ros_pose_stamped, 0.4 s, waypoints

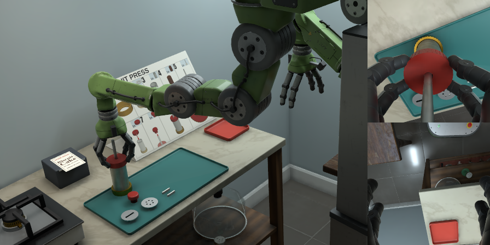R 323 -216 220, 0 0 -100, 0 100 0, 126, tips 18 -74 147, 18 74 147, -18 74 147, -18 -74 147. L 592 356 126, 0 0 -100, -28 -96 0, 47, tips 19 31 146, 18 -32 146, -18 -32 146, -18 32 146. Base. Camera -708 995 947, 73 -51 -45, -61 -78 -10
right_pose: {position: {x: 0.3231, y: -0.2156, z: 0.2200}, orientation: {x: 0.000, y: -1.000, z: 0.000, w: 0.001}}
right_gripper: {position: 0.1261}
right_thumb: {thumb_x: 0.0184, thumb_y: -0.0738, thumb_z: 0.1467}
right_index: {index_x: 0.0184, index_y: 0.0736, index_z: 0.1467}
right_middle: {middle_x: -0.0184, middle_y: 0.0737, middle_z: 0.1467}
right_ring: {ring_x: -0.0184, ring_y: -0.0736, ring_z: 0.1467}
left_pose: {position: {x: 0.5923, y: 0.3556, z: 0.1257}, orientation: {x: -0.990, y: 0.142, z: -0.002, w: 0.002}}
left_gripper: {position: 0.0468}
left_thumb: {thumb_x: 0.0193, thumb_y: 0.0307, thumb_z: 0.1456}
left_index: {index_x: 0.0184, index_y: -0.0321, index_z: 0.1460}
left_middle: {middle_x: -0.0184, middle_y: -0.0324, middle_z: 0.1461}
left_ring: {ring_x: -0.0184, ring_y: 0.0315, ring_z: 0.1459}
base: {forward: 0.0000, left: 0.0000, turn_left: 0.000}

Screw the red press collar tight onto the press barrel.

right_pose: {position: {x: 0.3229, y: -0.2157, z: 0.2201}, orientation: {x: 0.000, y: -1.000, z: 0.000, w: 0.000}}
left_pose: {position: {x: 0.5918, y: 0.3551, z: 0.1271}, orientation: {x: -0.990, y: 0.138, z: 0.001, w: 0.000}}
left_gripper: {position: 0.0532}
left_thumb: {thumb_x: 0.0193, thumb_y: 0.0357, thumb_z: 0.1458}
left_index: {index_x: 0.0184, index_y: -0.0362, index_z: 0.1464}
left_middle: {middle_x: -0.0184, middle_y: -0.0364, middle_z: 0.1465}
left_ring: {ring_x: -0.0184, ring_y: 0.0360, ring_z: 0.1463}
base: {forward: 0.0005, left: -0.0007, turn_left: -0.001}
